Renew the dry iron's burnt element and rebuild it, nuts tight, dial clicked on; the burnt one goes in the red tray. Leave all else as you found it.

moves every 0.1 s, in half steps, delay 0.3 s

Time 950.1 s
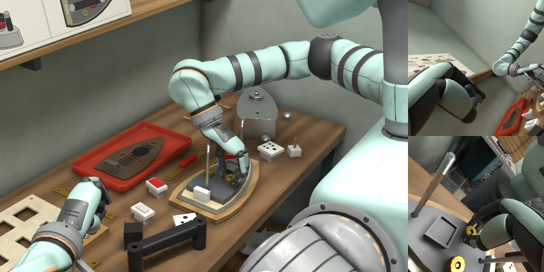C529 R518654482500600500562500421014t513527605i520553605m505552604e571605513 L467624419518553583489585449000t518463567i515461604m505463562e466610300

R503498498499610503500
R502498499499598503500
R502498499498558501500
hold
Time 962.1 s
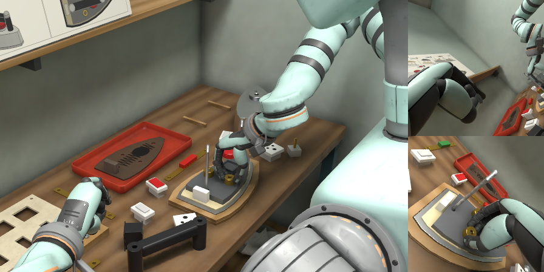C529 R517654482500600499431500573014t512526604i520551605m506553605e576569512 L467624418518553583489585449000t518463567i515461604m505463562e466610300

R503498501501608497500
R503500501502610499500
R504500500500610500500t504515495
R506500501498610501500
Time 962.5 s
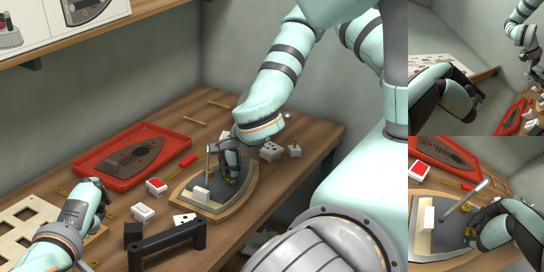C529 R517653482500600500496500600014t511526604i520551605m506553605e559571507 L467624418518553583489585449000t518463567i515461604m505463562e466610300

R504500500497608499500
R503500501499608498500
R503498501500608500500
R503500501500608500500
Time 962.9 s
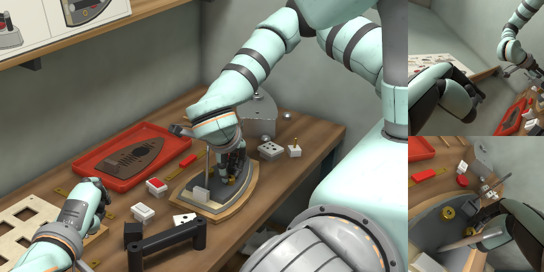C529 R517654482500600500572500570014t514526604i520551605m506553605e553579505 L467624418518553583489585449000t518463567i515461604m505463562e466610300

R503500501498608501500e533566522
R503500501498610501500
R503500501499610498500
R503500501499608498500
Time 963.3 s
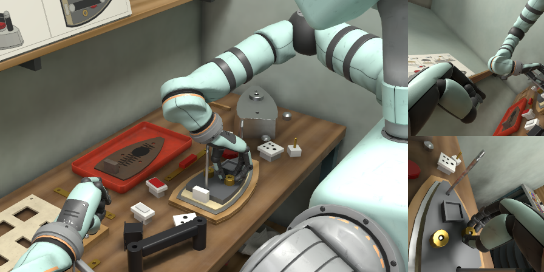C529 R517654482499600500600501494014t514526604i520552605m506553605e557590509 L467624418518553583489585449000t518463567i515461604m505463562e466610300

R503500501500608500500
R502500499501608502500
R502498499501608502500e583572504
R503498501498610501500
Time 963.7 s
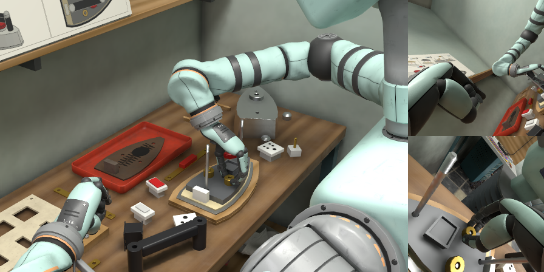C529 R517654482500600500563500422014t514526604i520552605m506553605e571605513 L467624418518553583489585449000t518463567i515461604m505463562e466610300

R502500499498610501500
R500500500501602502500
R500498500499562503500
R500498500499522503500
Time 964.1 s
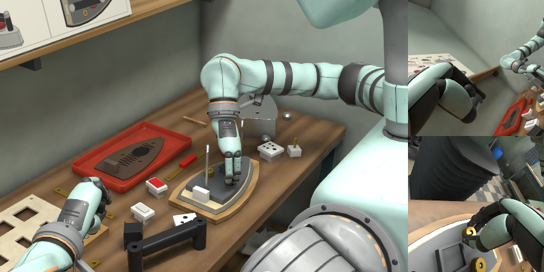C529 R518654482501600500485500401014t514526604i520552605m506553605e589619513 L467624418518553583489585449000t518463567i515461604m505463562e466610300

hold
hold
R500496500501484502500t500511497i499495498m499494498
R502494499501462502500t500504499i500498499m500498499
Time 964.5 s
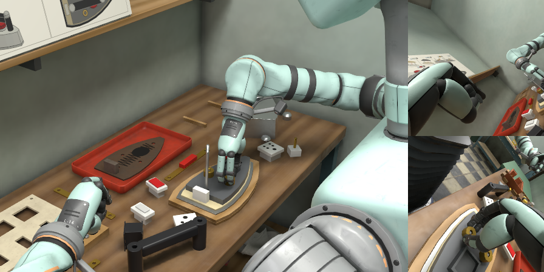C529 R518654482500600499458499409014t514526604i520552605m506553605e596622512 L467624418518553583489585449000t518463567i515461604m505463562e466610300

R502490499503430501500t500499500i500501500m500501500
R500488500503402501500t500499500i500501500
R500488500500390500500t499498500i500502500m500502500
R502492499500388500500t499497500i500501500m500502500
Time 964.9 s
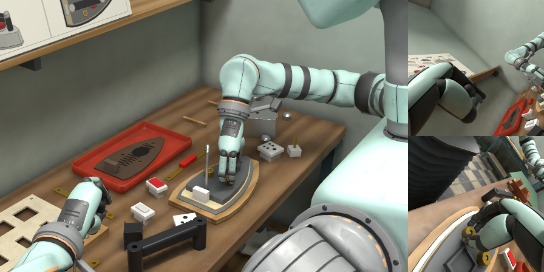C529 R518653482500600500486500401015t515525604i521553605m505554605e590618513 L467624419518553583489585449000t518463567i515461604m505463562e466610300

R502494499501388502500t499498500i500501500
R501496497503388501500i500502500m500502500
R502496499502388499500t499499500
R503496498502388499500
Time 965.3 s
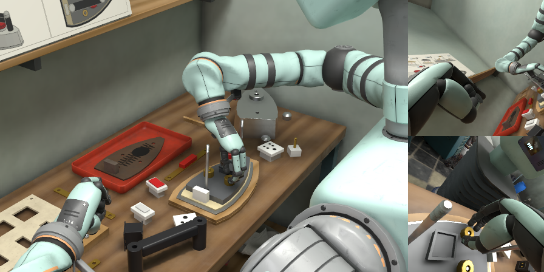C529 R517652482499600499564500423020t514523604i521555605m505556605e571604514 L467624419518553583489585449000t518463567i515461604m505463562e466610300

R503496498503386501500
R502496499503386501500t499499500
R503496501503388501500e469448477
R504496500500388500500
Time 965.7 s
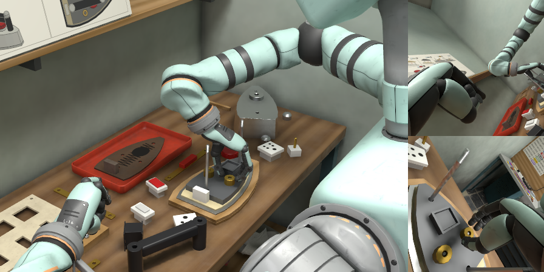C529 R517652482499600500600501508022t514522604i521557605m505557605e557589509 L467624418518553583489585449000t518463567i515461604m505463562e466610300

R503496501500388500500
R503498501501388502500
R502498499501390502500
R502496499500390500500e531470509
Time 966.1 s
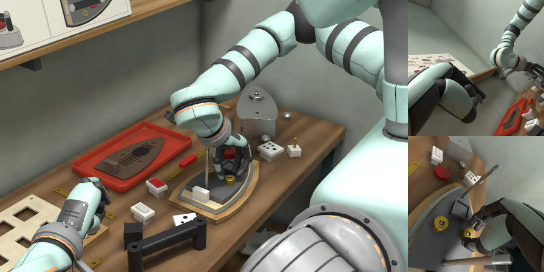C529 R518652482500600500568500573023t513522604i520557605m505557605e553577505 L467624418518553583489585449000t518463567i515461604m505463562e466610300

R503496501500390500500
R504496500500390500500
R503496501498390501500
R503498501498390501500
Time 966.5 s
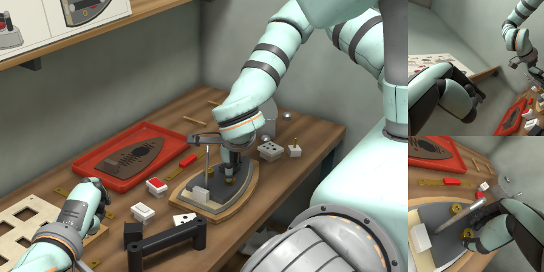C529 R517652482500600500489500599022t513522604i521557605m505557605e560569507 L467624418518553583489585449000t518463567i515461604m505463562e466610300

R503498501499390503500
R503498501498390501500
R503504501498390501500
R503508501498398501500e559506503
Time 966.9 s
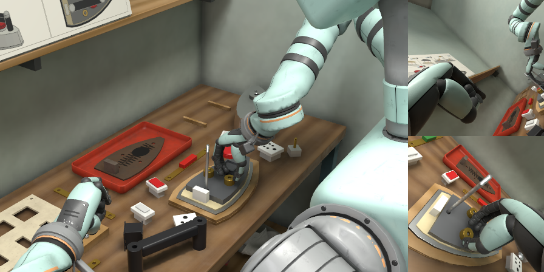C529 R517652482500600500418500558023t513522604i521557605m505557605e581568513 L467624418518553583489585449000t518463567i515461604m505463562e466610300

R500504504497436502500e529506501
R498500504
hold
hold
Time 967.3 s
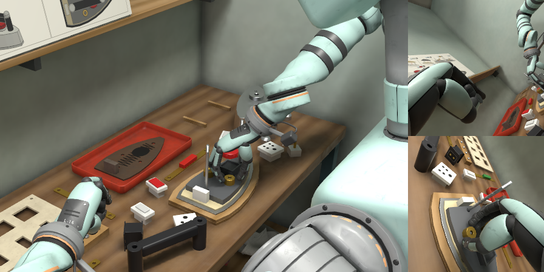C529 R518653482500600501400500491023t513522604i521557605m505557605e595569514 L467624419518553583489585449000t518463567i515461604m505463562e466610300

R503498501500504500500t500502500i499497500m500497500
R502498499500506500500t500504500i499495500m500495500
R502498499500508500500i500495500m500495500
R502496499500514500500t500501500i500495500m500495500
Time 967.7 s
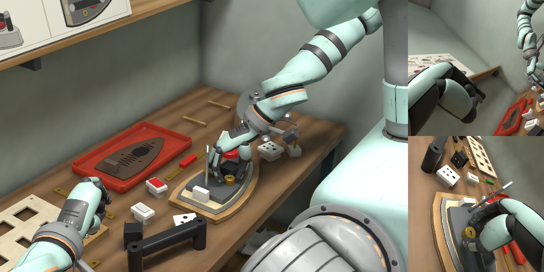C529 R518654482500600500400500492022t513522604i520556605m505557605e595569514 L467624418518553583489585449000t518463567i515461604m505463562e466610300

R502496499500528500500t500504499i500498499m500498499
R502498499500544500500t501511497i499495498m500496498
R502498499500572500500t502516495i498494497m500494496
R502498499500596500500e420504496
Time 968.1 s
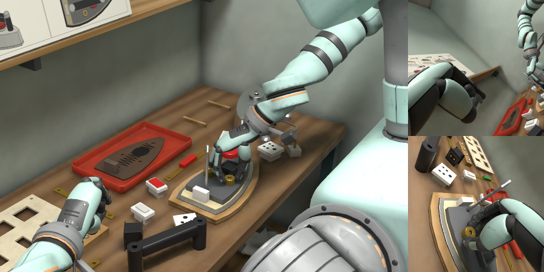C529 R517654482500600500400500504017t512523604i520553606m505553606e595570514 L467624418518553583489585449000t518463567i515461604m505463562e466610300

R501498497500600500500t503515496i499492498m499493497e388474480 Le499502503
R499496498503594501500e382472470
R500496500502596499500
R500498500502604499500t503515495
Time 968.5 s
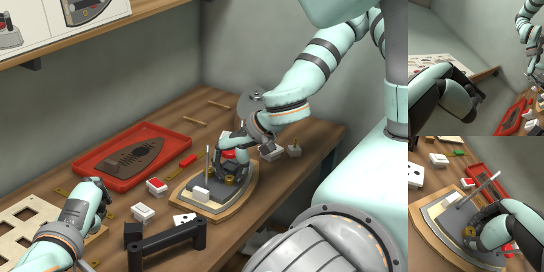C529 R518654482500600498422501563014t512526604i520553605m506552604e580570513 L468624419518553583489585449000t518463567i515461604m505463562e466610300

R500498500502610499500
R502498499502610499500
R503500501499610498500
R506502501499610498500
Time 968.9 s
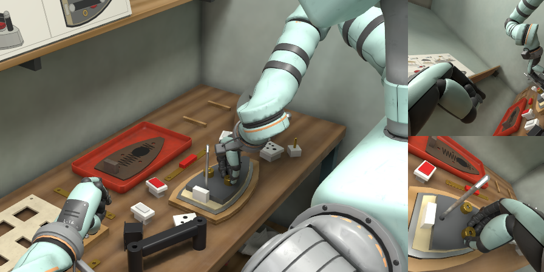C529 R517654482499600500488500599014t511525604i520551605m505552605e560570507 L467624418518553583489585449000t518463567i515461604m505463562e466610300

R504500500499610498500
R504500500499610498500
R504500500500610500500
R503500498500610500500
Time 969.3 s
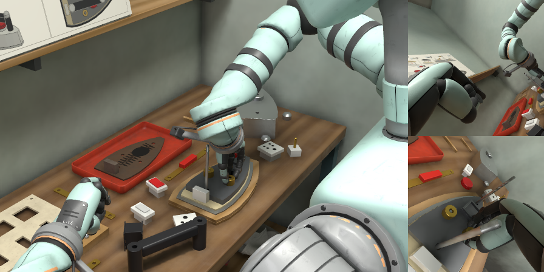C529 R517654482500600500565500576013t513526604i521551605m505553605e553577505 L467624418518553583489585449000t518463567i515461604m505463562e466610300

R503500498500610500500
R503500501497610499500
R503500501497610499500e549574526
R502500499499610498500
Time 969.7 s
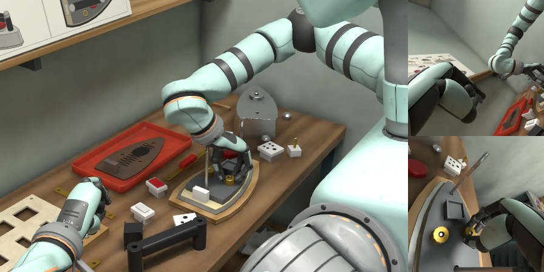C529 R517654482499600501600501503013t514526604i521551605m505553605e556588508 L467624418518553583489585449000t518463567i515461604m505463562e466610300

R502500499499610498500
R502500499498610501500
R502500499499610503500
R500500500498610501500
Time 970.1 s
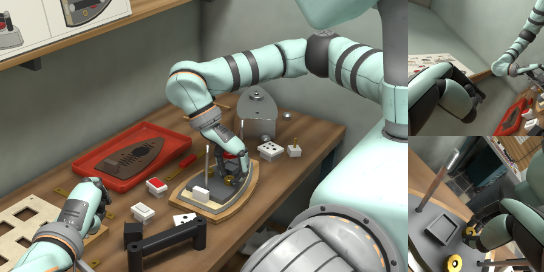C529 R517654482501600500569500428013t514526604i521551605m505553605e569603513 L467624419518553583489585449000t518463567i515461604m505463562e466610300

R500500500498610501500
R500500500499610503500e588554490
R500498500498582501500
R500498500498536501500
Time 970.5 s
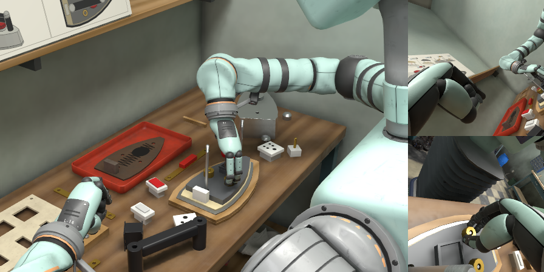C529 R518654482501600500494501400013t514526604i521551605m505553605e587615514 L468624418518553583489585449000t518463567i515461604m505463562e466610300

R498500501499508503500
Rt500509498i498495498m500495498
R500498500t500510497m500494498
R500498500500490500500t500505499i499497499m500497499
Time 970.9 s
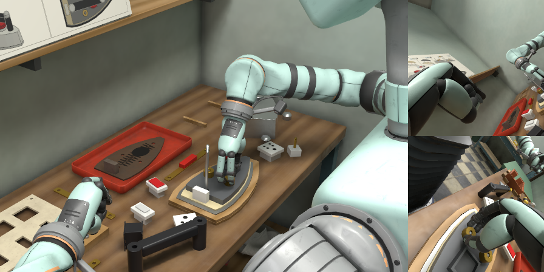C529 R518654482500600500458500409013t514526604i521551605m505553605e596620513 L467624418518553583489585449000t518463567i515461604m505463562e466610300

R500496500500474500500t500501500i501500500m499500500
R500492500501444502500t500499500i501501500m500501500
R500490500501410502500t499498500i500501500m500502500
R500488500501390502500t499498500i500502500m500502500
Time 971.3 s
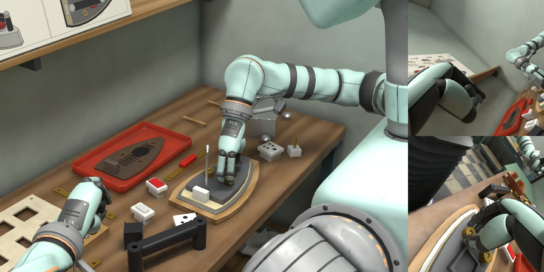C529 R518654482500600499466500406015t515525604i520553605m504553605e594619513 L467624418518553583489585449000t518463567i515461604m505463562e466610300

R501490497500384500500m500502500
R501494497502382499500
R502494499503382501500i500502500m501501500
R502494499501382502500t499499500i499502500m501501500
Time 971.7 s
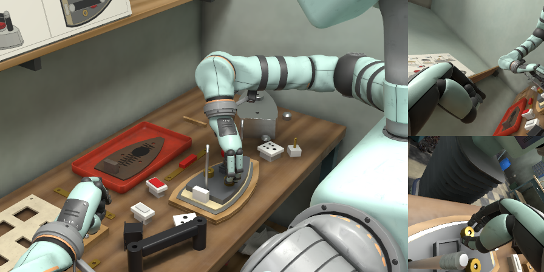C529 R517653482499600499540500408019t514523604i521555606m504555605e577608514 L467624419518553583489585449000t518463567i515461604m505463562e466610300

R502496499500382500500
R502496499502382499500t499499500
R502496499503384501500
R503496501503384501500t500499500
